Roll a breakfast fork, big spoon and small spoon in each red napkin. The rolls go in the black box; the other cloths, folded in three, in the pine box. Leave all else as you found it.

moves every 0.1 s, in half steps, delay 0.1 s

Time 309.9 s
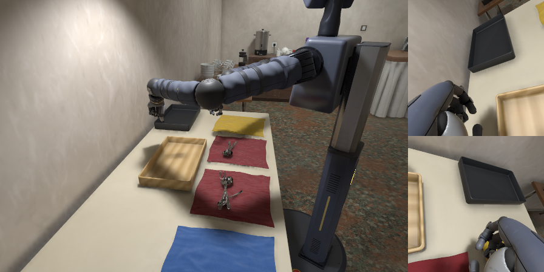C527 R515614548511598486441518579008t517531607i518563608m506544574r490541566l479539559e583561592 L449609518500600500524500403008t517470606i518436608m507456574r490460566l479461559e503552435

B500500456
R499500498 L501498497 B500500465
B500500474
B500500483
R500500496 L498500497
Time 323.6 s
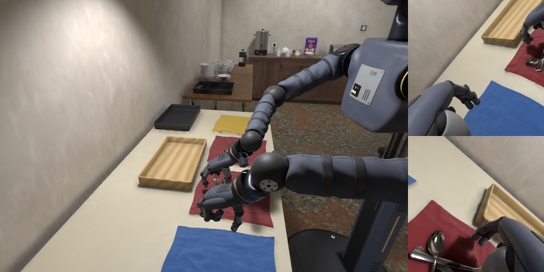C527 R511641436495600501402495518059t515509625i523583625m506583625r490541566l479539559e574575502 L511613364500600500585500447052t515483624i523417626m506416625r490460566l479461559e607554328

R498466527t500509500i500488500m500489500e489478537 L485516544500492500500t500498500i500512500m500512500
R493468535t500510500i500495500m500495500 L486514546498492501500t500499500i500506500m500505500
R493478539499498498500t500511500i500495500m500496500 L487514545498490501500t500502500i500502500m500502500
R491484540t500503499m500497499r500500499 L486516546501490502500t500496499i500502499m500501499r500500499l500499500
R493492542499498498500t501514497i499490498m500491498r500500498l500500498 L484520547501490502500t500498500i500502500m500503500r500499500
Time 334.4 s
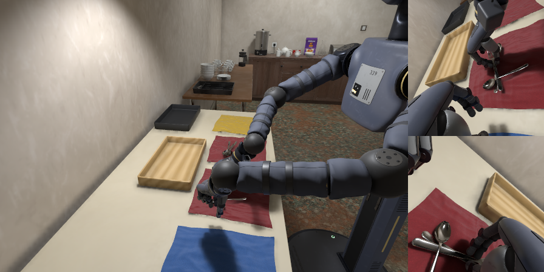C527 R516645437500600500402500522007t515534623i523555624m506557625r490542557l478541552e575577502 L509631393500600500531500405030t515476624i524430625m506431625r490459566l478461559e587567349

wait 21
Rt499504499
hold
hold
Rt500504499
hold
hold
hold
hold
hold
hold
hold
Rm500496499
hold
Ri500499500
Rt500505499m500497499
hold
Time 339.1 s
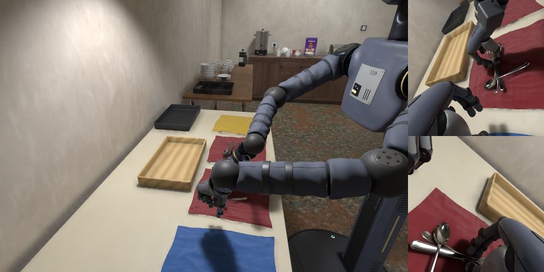C527 R516646437500600500402500522010t514532624i523556624m507558625r490542557l478541552e575577502 L509631393500600500531500405030t515476624i524430625m506431625r490459566l478461559e587567349

Rt501489500i500511501l500500503
Rt501494500i500509501m500507500r500498506l500499503
Rt500500501
Rr500500503l500500502
Rt500502500r500500502l500500502
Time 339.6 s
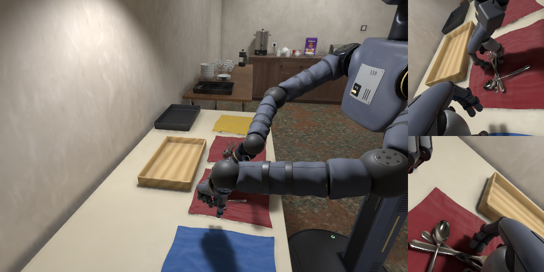C527 R516646437500600500402500522032t515522624i523569625m507570625r490540563l478540555e575577502 L509631393500600500531500405030t515476624i524430625m506431625r490459566l478461559e587567349

Rr500500502
Rl500500502
Rr500500502
hold
Rl501499501 Lt500503501i499495501m500503498
Lt500514502i498488502m499515488
Lt500521502i495474501m499525469
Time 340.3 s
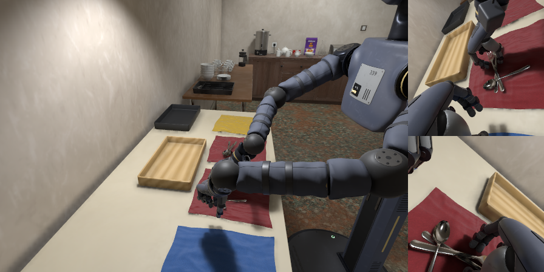C527 R516646437500600500402500522030t515524624i523569625m507570625r490541566l478540559e575577502 L509631393500600500531500405031t515476624i524429625m506431625r490459566l478461559e587567349

Lt500530499i496471498m500522459
Li495481498m501510464
Lt500514498i495492498m501502483
Lt500506498i496496498m501501494
Li498497499m500500497
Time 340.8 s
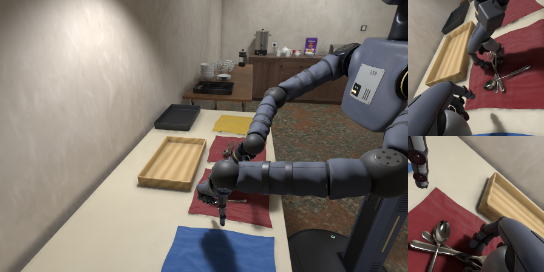C527 R516646437500600500402500522030t515524624i523569625m507570625r490541566l479539559e575577502 L509631393500600500531500405067t515509624i517397625m506457578r490459566l478461559e588567349

Lm500499497
hold
hold
R501496502 L500500504t500496501i500502500
R501492502 L501502509500502500500t500485502i500510502
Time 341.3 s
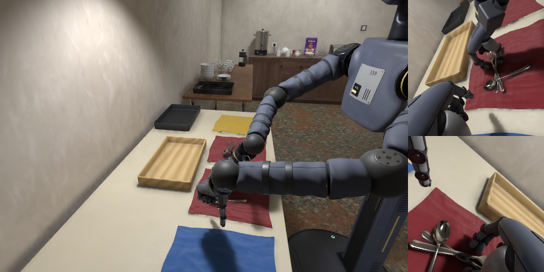C527 R516646437500600500402500522030t515524624i523569625m507570625r490541566l479539559e575577502 L509631393500600500531500405071t515512623i515395624m506456574r490459566l478461559e587567349

R500484500 L504504514t500484499i500512501
R500480500 L506504517500504500500t500486496i500509500
R500476500 L506504522500504500500t500490490e495496503
R501474502 L506504525500504500500t501489484i500508489
R499476505 L506504525500504500500t501490487i500510485
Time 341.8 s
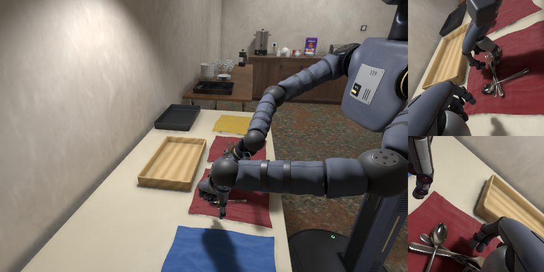C527 R516642437500600500402500522030t515524624i523569625m507570625r490541566l479539559e574575504 L510632397500600500529500404044t515492620i515409626m506456574r490459566l478461559e587567350

R497478511 L507506526500506500500t501488491i501510483
R494484525500498500500 L507506526t501490497i501509491
R492490537500496500500 L507506526500504500500t501488499i501510496
R489496548500494500500e495490550 L506506525500504500500i501510499
R489496551500494500500e496488551 L506506525500506500500t500499500i500501499
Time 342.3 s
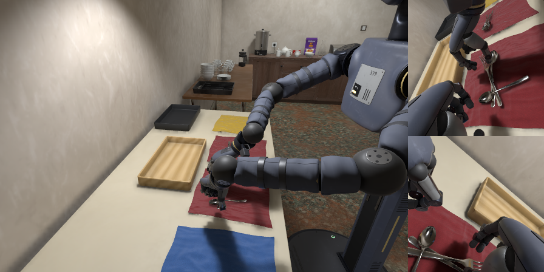C527 R515637442500600500402500521030t515524624i523569625m507570625r490541566l479539559e573574510 L511633404500600500525500403019t517475606i516426608m506456574r490459566l478461559e586568352

R488498554499494498500 L506506525t500504499i500501499m500500498r500500498l501500499
R487498552499494498500 L507504524500504500500t500503500i500505500m500500499r500501500l501500500
R487498552500494500500 L507504524500504500500t500499500i500504501m500500501
R487496552500494500500 L506504525500506500500i500504501m500500501r500500501l500500501
R489498551500494500500 L506506525t500496500i500503500
